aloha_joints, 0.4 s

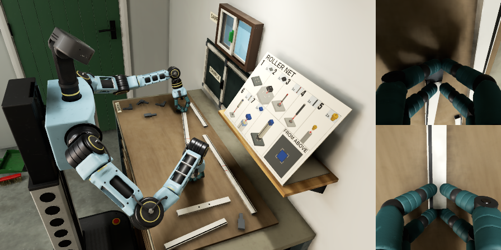R joints 42 46 -42 105 -110 90 -122, 480 -182 33, 8 28 -96, 96 -26 0, 2, tips 19 -9 131, 19 10 131, -19 9 131, -19 -9 131. L joints 54 37 -33 59 -113 87 -8, 617 320 37, 20 -33 -92, 95 -17 27, 0, tips 19 10 131, 19 -4 129, -19 -9 131, -19 9 131. Torso joints 656. Base. Camera 119 -957 937, 31 74 -60, 94 -35 6
[0.941, 0.652, -0.568, 1.037, -1.969, 1.522, -0.135, 0.00, 0.019, 0.010, 0.131, 0.019, -0.004, 0.129, -0.019, -0.009, 0.131, -0.019, 0.009, 0.131, 0.725, 0.810, -0.741, 1.835, -1.916, 1.579, -2.133, 0.02, 0.019, -0.009, 0.131, 0.019, 0.010, 0.131, -0.019, 0.009, 0.131, -0.019, -0.009, 0.131, 0.656, 0.000, 0.000, 0.000]

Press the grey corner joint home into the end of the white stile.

[0.935, 0.638, -0.569, 1.044, -1.954, 1.522, -0.123, 0.11, 0.019, 0.010, 0.131, 0.019, -0.020, 0.134, -0.019, -0.010, 0.132, -0.019, 0.009, 0.131, 0.719, 0.799, -0.741, 1.835, -1.912, 1.556, -2.131, 0.03, 0.019, -0.009, 0.131, 0.019, 0.010, 0.131, -0.019, 0.012, 0.132, -0.019, -0.010, 0.132, 0.656, 0.000, 0.000, 0.000]
